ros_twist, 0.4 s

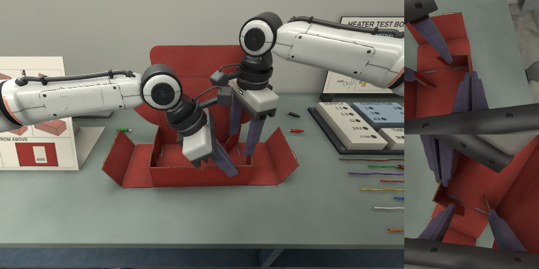R 515 -103 85, 1 0 -100, 93 36 1, 72. L 433 -69 67, 1 -53 -85, -100 -3 1, 3. Base. Head 0 42. Camera 151 0 434, 74 0 -67, 0 -100 0

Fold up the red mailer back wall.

right_twist: {linear: {x: 0.000, y: 0.000, z: 0.000}, angular: {x: 0.00, y: 0.00, z: 0.00}}
right_gripper: {position: 0.071}
left_twist: {linear: {x: -0.010, y: 0.015, z: 0.035}, angular: {x: 0.03, y: 0.00, z: -0.04}}
left_gripper: {position: 0.035}
cmd_vel: {linear: {x: 0.000, y: 0.000}, angular: {z: 0.000}}
head: {pan: 0.00, tilt: 0.00}
